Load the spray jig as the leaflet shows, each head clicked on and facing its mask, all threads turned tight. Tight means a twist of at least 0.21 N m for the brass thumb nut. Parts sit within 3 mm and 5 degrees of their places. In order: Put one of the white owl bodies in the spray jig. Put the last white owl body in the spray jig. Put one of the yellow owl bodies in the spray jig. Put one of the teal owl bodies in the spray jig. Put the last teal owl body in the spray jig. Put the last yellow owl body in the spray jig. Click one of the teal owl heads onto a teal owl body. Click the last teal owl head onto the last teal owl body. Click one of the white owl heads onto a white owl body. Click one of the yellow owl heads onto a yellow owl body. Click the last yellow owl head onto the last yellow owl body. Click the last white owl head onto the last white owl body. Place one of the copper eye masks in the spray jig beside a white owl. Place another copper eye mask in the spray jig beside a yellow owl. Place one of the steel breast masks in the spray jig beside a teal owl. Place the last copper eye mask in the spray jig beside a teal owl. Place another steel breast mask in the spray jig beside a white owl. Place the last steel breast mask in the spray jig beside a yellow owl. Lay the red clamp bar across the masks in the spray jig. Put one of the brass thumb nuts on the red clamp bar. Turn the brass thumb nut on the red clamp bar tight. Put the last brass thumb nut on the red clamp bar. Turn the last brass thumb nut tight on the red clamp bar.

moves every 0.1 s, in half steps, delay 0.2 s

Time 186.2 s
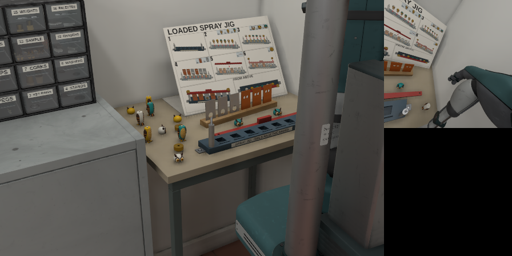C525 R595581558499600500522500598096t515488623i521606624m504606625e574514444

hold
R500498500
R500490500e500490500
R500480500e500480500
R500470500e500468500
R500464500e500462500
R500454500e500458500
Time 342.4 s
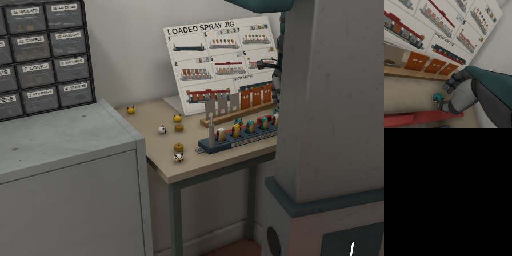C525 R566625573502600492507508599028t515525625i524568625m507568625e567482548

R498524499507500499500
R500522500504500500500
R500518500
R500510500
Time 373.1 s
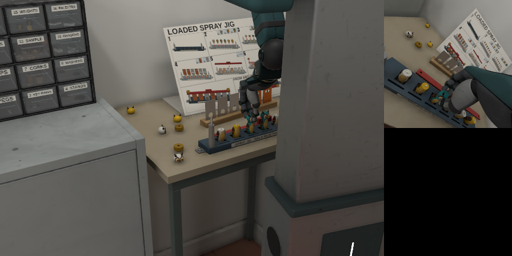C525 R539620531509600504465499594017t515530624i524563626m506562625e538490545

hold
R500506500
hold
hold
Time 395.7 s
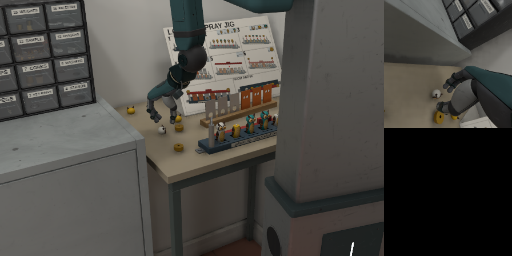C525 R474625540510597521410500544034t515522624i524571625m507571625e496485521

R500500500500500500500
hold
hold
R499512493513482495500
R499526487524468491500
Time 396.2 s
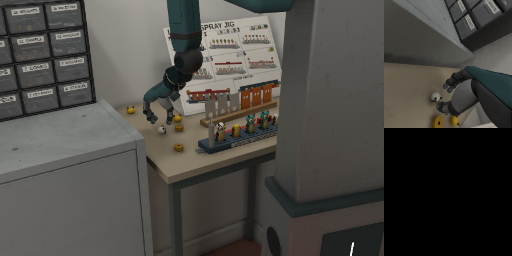C525 R473625541510597521410500543034t515522624i524571625m507571625e495485521

R500534489520474494500
R500530496510488498500
R501518498
R500506500
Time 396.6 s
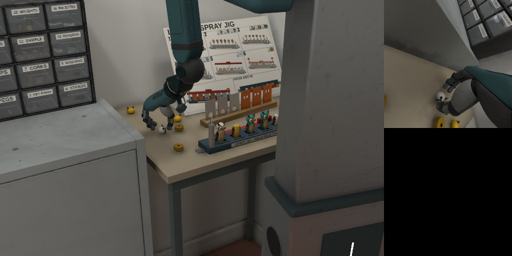C525 R473631539510593535404500527034t515522624i524571625m507571625e495493519

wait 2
Rt500505500i500495500m500495500
hold
Rt500505500i500495500m500495500
Rt500504500i500495500m500495500
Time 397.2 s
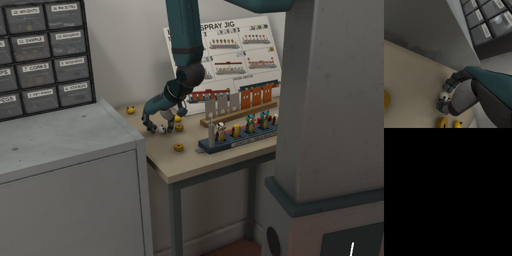C525 R473632539510593535404500527029t515525624i524569625m507569625e495493519

Rt500504500i500495500m500495500
Rt500499500i500495500m499500500
Rt500501500i499499500m499499500
Rt500502499m500499499
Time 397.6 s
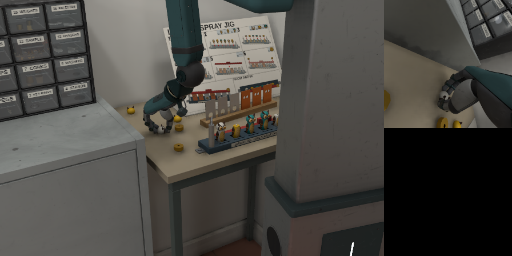C525 R473632539510593535404500527021t515528625i524563626m507564626e495493519

hold
hold
Rm500499500
hold
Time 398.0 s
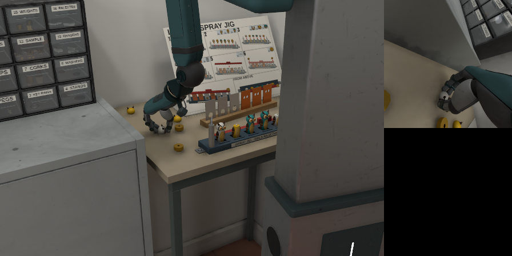C525 R473632539510593535404500527021t515528624i523563626m507564625e495493519

hold
hold
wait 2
R501500503493508501500
R500498504482524507500
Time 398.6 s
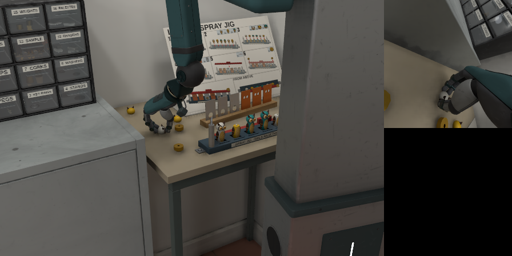C525 R473632539510593535404500527021t515528624i523563626m507564625e495493519

R501498507473538512500
R501498507469544515500
R503498508471544516500
R503500508475544517500
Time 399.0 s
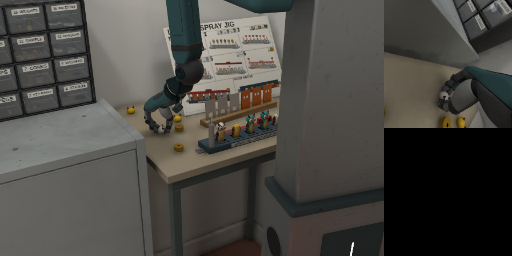C525 R473632540509598520411499545021t515528624i523563626m507564625e496491520

R504500506481534513500
R501500503490516507500
hold
R500502500500500500500
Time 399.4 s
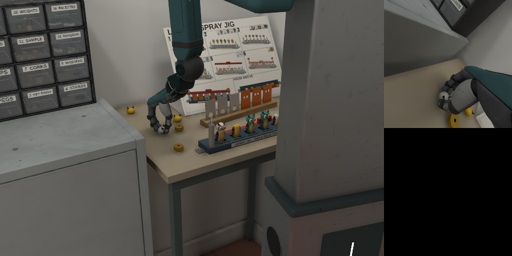C525 R473632540502600503425500566021t515528624i523563626m507564625e497491522

hold
Rt501506499i500498499m500497499
Rt501507499i500497499m500496499
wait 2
R504494500
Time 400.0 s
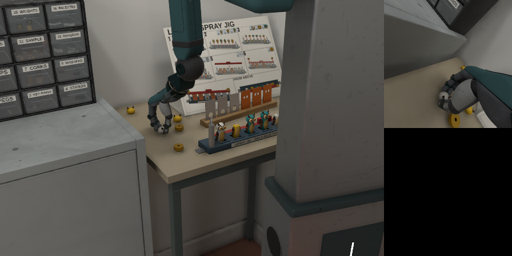C525 R473632540501600502426500568019t516529624i524562625m507564625e497491522

R513482499500502500500
R533470499500508500500t500506499i500498500m499496499
R563462502499514502500t500504499i500498500
R586460503500518500500t500504499i500497499m500498499
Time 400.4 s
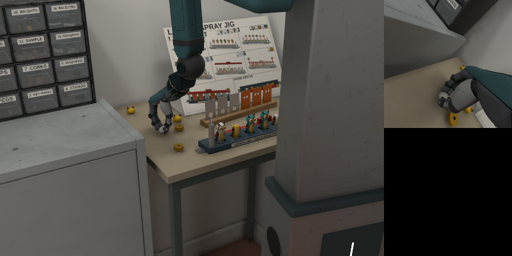C525 R475629540502600502427500568013t516533624i523560625m507561625e498487523

R594462505500520500500t499500501i500497500m500497501
R564476504500514500500t499500501
R527492503t499500501i500498501m500497501
Rt500503500i500497500m500495500
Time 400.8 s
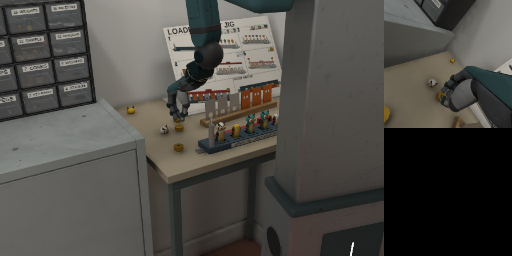C525 R492621541501600501436500577007t516536623i524557625m506558625e505481530

Rt500503500i500496500m500495500
R500500500t500503500i500495500m500495500
Rt500499501i500499501m500501500
R497498507500490491500t500485500i500515500m500514499
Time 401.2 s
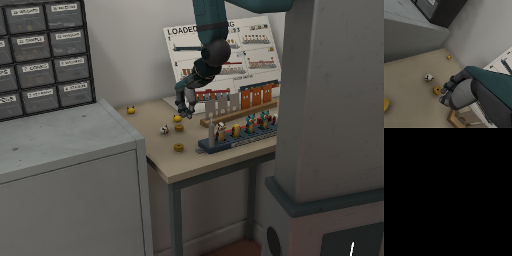C525 R493621541501600501437500578001t515538624i524554625m506553625e506481530

R493498521497476477500t500484500i500517500
R486500536494458460500i500514500m500515500
R482498547489442451500i500508500
R482498551486432448500
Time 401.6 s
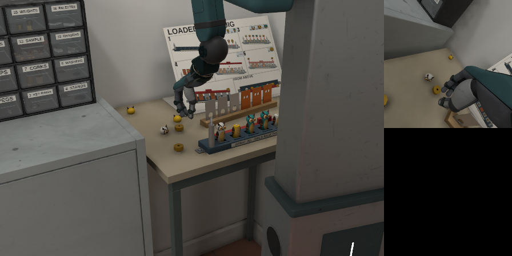C525 R492621543512599501429508570024t515526624i524566626m506565624e506477530

R481496553483428451500
R484498552478426455500
R485498548476426461500
R488498541476436470500
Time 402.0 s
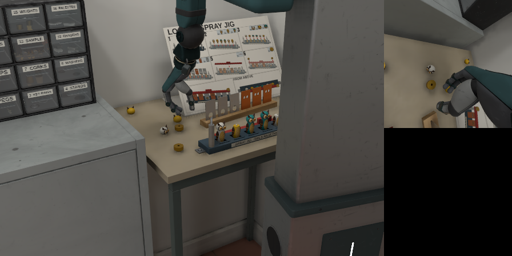C525 R490621554545589506413542527033t515522624i524571626m506571625e506476530

R492496532479450478500
R496498520486470487500
R499500508494488495500
hold
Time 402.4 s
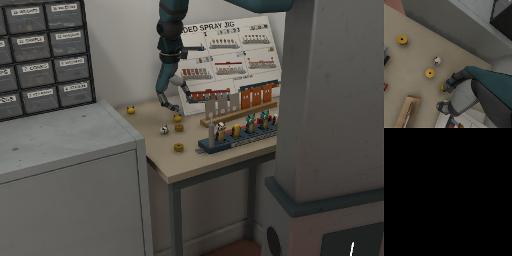C525 R488620563558580514421560483034t515522624i524571626m506571625e506483530

hold
R502516496500504500500
R502530496500506500500
R502534496
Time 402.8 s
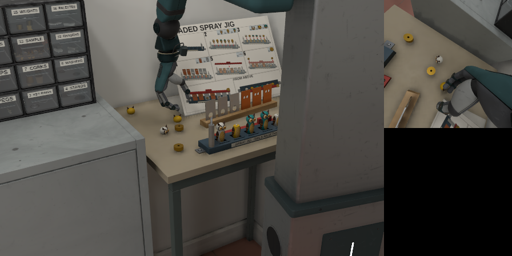C525 R488620563558580514422560481034t515522624i524571626m506571625e506485530

R501526498502508501500
R499514497502534501500
R501506494500564500500
R501504494500582500500
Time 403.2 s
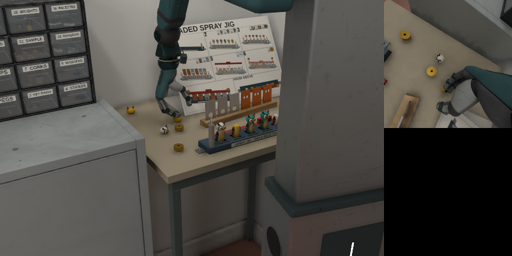C525 R488626562559580511421560486032t515522624i524569625m506570625e506490530

R501502494500586500500i501504500m501502501
R498502495500584500500
R498502495500578500500i500505501m501503502
R498502495500576500500i500505501m500504502
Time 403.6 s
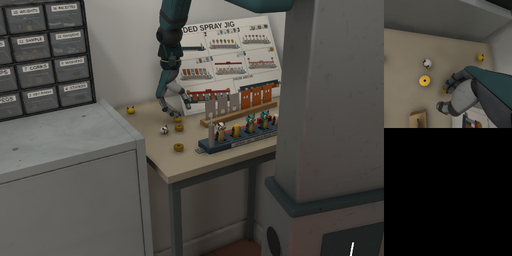C525 R488626560557580482424560525031t515522624i524568625m506569624e507490531

R498502495500578500500
R498504495498586499500i500505501
R498504495498592499500m501504501
R498504495500592500500i500505501
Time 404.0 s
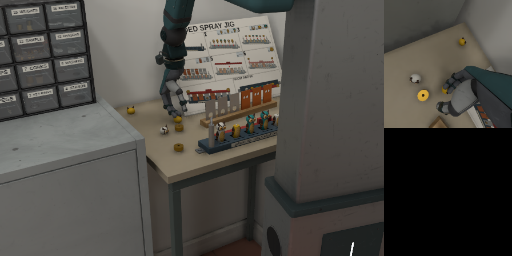C525 R486626558535580452453560565032t515522624i524570625m506570625e509489532

R497504497500590500500m501505501
R496504498498592499500
R498504499498594499500i500505501m500505502
R498504499500596500500
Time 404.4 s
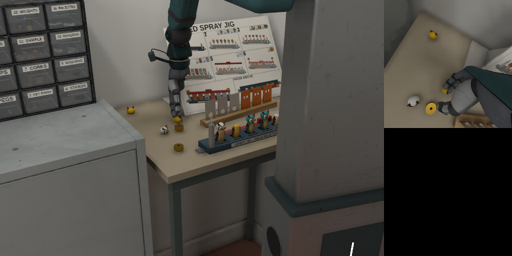C525 R484626557498580440502560580033t515522624i524570625m506570625e510487533

R497504501500598500500i500505500
R497504501498598499500i500505500
R497506501498594499500
R497506501500588500500
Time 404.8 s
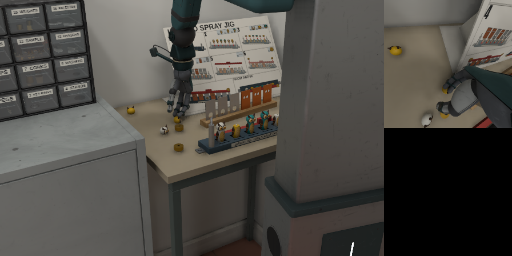C525 R482626558460580455552560561034t515522624i524571625m506571625e510485533

R497502501500574500500m501505502
R498490499502538501500
R499478502505498504500
R503476503514456508500i500499500m500501500
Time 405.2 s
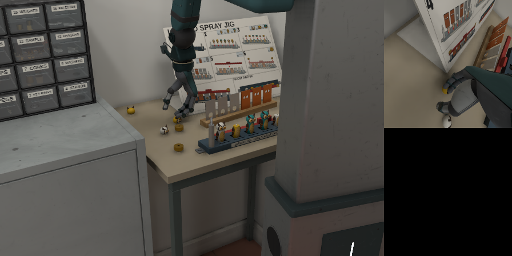C525 R481626560443580481575560526034t515522624i524572625m506571625e509484533

R504482506525428509500i500497500m500497499
R506492507532414508500i500496500
R504498506535410505500m500497499
R502504505538412499500
